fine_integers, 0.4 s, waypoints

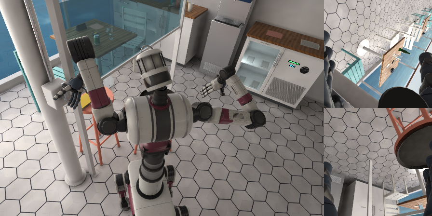R 348 -480 1108, 34 0 -94, 0 100 0, 126, tips 0 -75 145, 23 74 147, 0 74 147, -23 74 147. L 310 460 1178, -52 64 -57, -41 40 82, 122, tips 0 69 148, 23 -71 148, 0 -71 148, -23 -71 148. Camera -658 241 2005, 69 -25 -68, -25 -96 10
34816,-48013,110829,-9,27984,21,12610,0,-7533,14508,2303,7367,14673,0,7366,14673,-2303,7366,14673,31045,46001,117795,9283,-23832,-12731,12182,0,6881,14796,2303,-7071,14824,0,-7071,14824,-2303,-7071,14824

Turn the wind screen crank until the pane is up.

34810,-47984,110851,-7,27983,19,12610,0,-7528,14510,2303,7360,14675,0,7360,14675,-2303,7360,14675,31017,46042,117720,9253,-23832,-12753,0,0,-3952,13015,2303,-1368,15616,0,-1367,15616,-2303,-1367,15616
